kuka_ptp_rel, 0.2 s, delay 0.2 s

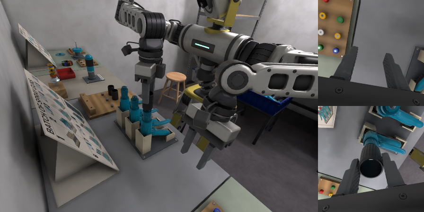R joints 107 3 -95 82 -72 88 -48, 413 61 232, 0 0 -100, -81 -59 0, 36. L joints 120 67 -119 119 -92 74 -130, 429 288 184, 26 -1 -97, 0 -100 1, 44. Torso joints 417. Base. Camera 672 426 497, -54 -63 -56, -80 60 8

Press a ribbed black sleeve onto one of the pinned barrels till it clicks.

R: PTP_REL {A1 -0.41, A2 0.10, A3 -0.37, A4 0.30, A5 -0.40, A6 -0.50, A7 0.12}
R: GRIP(24.4)
L: PTP_REL {A1 0.03, A2 0.03, A3 0.01, A4 0.08, A5 -0.02, A6 0.03, A7 0.05}
